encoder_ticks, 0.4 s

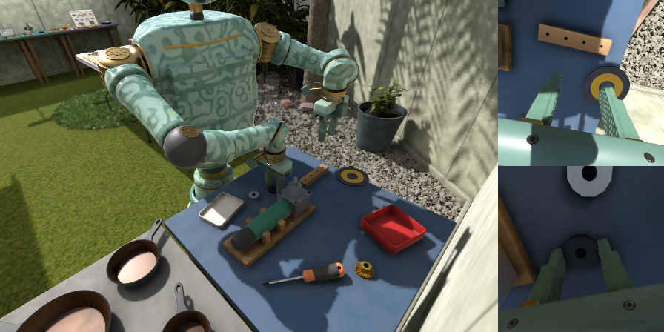R joints 78 1 -105 96 97 -92 32, 331 61 15, 0 0 -100, -99 -11 0, 37. L joints 61 51 -53 125 131 -139 124, 387 232 174, 0 -1 -100, -10 100 -1, 42. Torso joints 345. Base. Camera 832 -382 585, -67 46 -58, 60 80 -5
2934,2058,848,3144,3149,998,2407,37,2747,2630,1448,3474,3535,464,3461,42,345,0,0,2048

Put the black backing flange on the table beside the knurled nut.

2933,2058,848,3145,3147,999,2407,51,2747,2630,1448,3474,3536,464,3461,42,345,0,0,2048
